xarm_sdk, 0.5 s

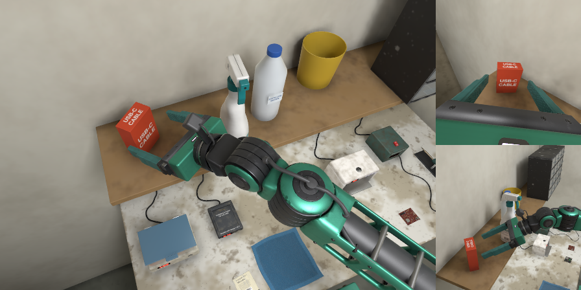R 785 303 1404, 77 48 -42, 53 -85 0, 111. Camera 380 297 1917, 52 -18 -83, -37 -93 -2
arm.set_servo_cartesian([785.4, 303.1, 1404.4, 179.5, -65.4, 32.4])
arm.set_gripper_position(737)

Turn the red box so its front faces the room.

arm.set_servo_cartesian([829.0, 335.8, 1382.2, 179.6, -65.1, 37.8])
